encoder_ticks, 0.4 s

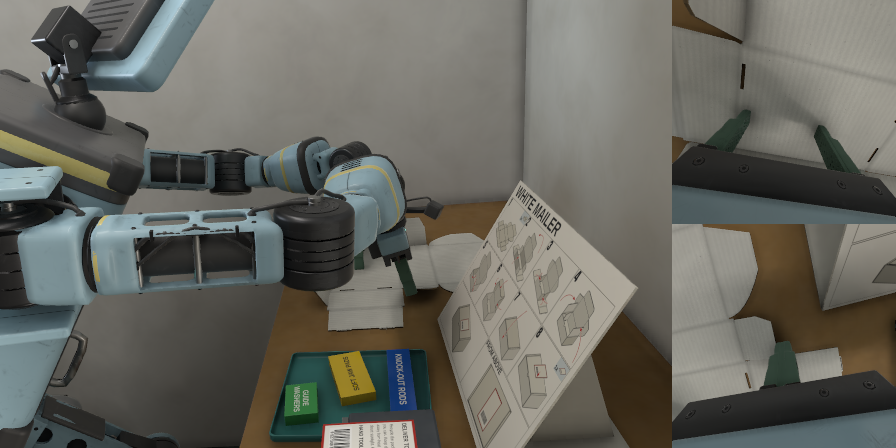R joints 117 13 -89 76 71 -87 82, 619 -61 36, 23 -10 -97, -32 -95 2, 0. L joints 102 27 -67 79 69 -99 27, 602 175 15, 1 0 -100, -34 -94 0, 90. Torso joints 318. Base. Camera 271 -930 497, 24 91 -33, 96 -28 -9
3383,2199,1033,2914,2851,1055,2979,0,3213,2355,1287,2945,2835,926,2353,90,318,0,0,2048

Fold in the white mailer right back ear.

3390,2157,1074,2861,2857,1086,2965,0,3200,2351,1277,2934,2825,943,2345,90,317,0,0,2048
